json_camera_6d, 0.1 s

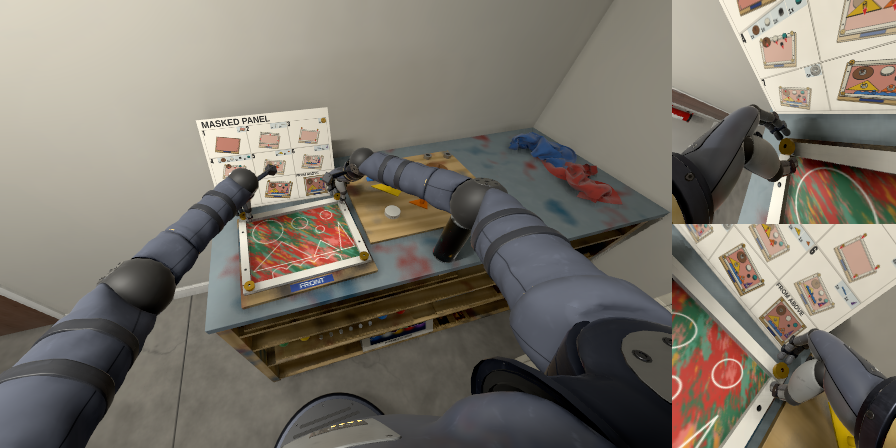R 6 -99 854, 1 66 75, -53 -64 56, 37, tips 16 21 124, 24 73 125, 6 72 125, -10 40 66, -21 39 59. L -300 -29 793, 0 66 75, 78 47 -41, 36, tips 15 -21 124, 23 -72 125, 6 -73 125, -10 -40 66, -21 -39 60. Base. Head -17 49. Camera 1498, 0 -66 -75
{"right": {"position": [0.006, -0.099, 0.854], "rotation": [-0.851, 0.399, -0.342, -0.525, -0.639, 0.561], "gripper": 0.037, "thumb": [0.016, 0.021, 0.124], "index": [0.024, 0.073, 0.125], "middle": [0.006, 0.072, 0.125], "ring": [-0.010, 0.040, 0.066], "little": [-0.021, 0.039, 0.059]}, "left": {"position": [-0.300, -0.029, 0.793], "rotation": [0.624, -0.587, 0.516, 0.781, 0.471, -0.410], "gripper": 0.036, "thumb": [0.015, -0.021, 0.124], "index": [0.023, -0.072, 0.125], "middle": [0.006, -0.073, 0.125], "ring": [-0.010, -0.040, 0.066], "little": [-0.021, -0.039, 0.060]}, "base": [0.000, 0.000, 0.000], "head": [-0.296, 0.855]}

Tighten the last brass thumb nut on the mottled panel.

{"right": {"position": [0.005, -0.100, 0.853], "rotation": [-0.851, 0.399, -0.341, -0.525, -0.639, 0.561], "gripper": 0.021, "thumb": [0.015, 0.031, 0.124], "index": [0.024, 0.066, 0.125], "middle": [0.006, 0.068, 0.125], "ring": [-0.010, 0.040, 0.066], "little": [-0.021, 0.039, 0.059]}, "left": {"position": [-0.301, -0.029, 0.793], "rotation": [0.623, -0.587, 0.517, 0.782, 0.470, -0.409], "gripper": 0.024, "thumb": [0.015, -0.028, 0.123], "index": [0.023, -0.067, 0.125], "middle": [0.006, -0.068, 0.125], "ring": [-0.010, -0.040, 0.066], "little": [-0.021, -0.039, 0.060]}, "base": [0.000, 0.000, 0.000], "head": [-0.298, 0.855]}
